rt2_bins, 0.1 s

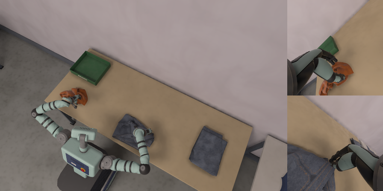R 532 -383 907, 0 0 -100, 78 -63 0, 0, tips 11 38 103, 20 44 106, 2 42 106. L 462 313 1021, 0 -1 -100, -99 -16 0, 43, tips 13 -12 105, 18 -67 105, 3 -68 105. Base. Camera 47 -561 2741, 40 19 -90, 47 -88 2

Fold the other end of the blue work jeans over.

0 124 130 128 128 128 127 121 128 120 128 128 136 128 128 135 128 128 128 128 128 128 128 117 128 128 128 128 128 128 128 128 128 128 128 128
